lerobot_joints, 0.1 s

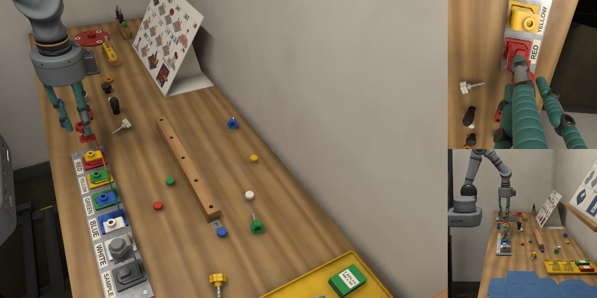R joints -86 80 6 133 -12 47 32, 313 183 145, 0 0 -100, -62 -78 0, 40. Torso joints 787. Base. Camera 318 -529 672, 36 63 -69, 89 -46 4
{"j1.pos": -86.5, "j2.pos": 80.4, "j3.pos": 6.4, "j4.pos": 133.2, "j5.pos": -12.2, "j6.pos": 46.7, "j7.pos": 32.3, "grip.pos": 32, "t1.pos": 786.9, "forward.pos": 0.0, "left.pos": 0.0, "turn_left.pos": 0.0}

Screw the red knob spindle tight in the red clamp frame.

{"j1.pos": -83.6, "j2.pos": 77.4, "j3.pos": 5.1, "j4.pos": 135.0, "j5.pos": -12.0, "j6.pos": 46.2, "j7.pos": 2.5, "grip.pos": 32, "t1.pos": 786.9, "forward.pos": 0.0, "left.pos": 0.0, "turn_left.pos": 0.0}
